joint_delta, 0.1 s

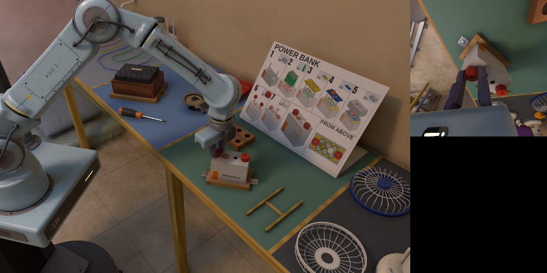R joints -40 44 -30 89 9 63 21, 585 213 103, 0 0 -100, 59 81 0, 22. Torso joints 500. Base. Camera 706 -486 725, -18 76 -63, 97 23 0

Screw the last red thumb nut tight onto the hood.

R461525420496559527727491 B500500500
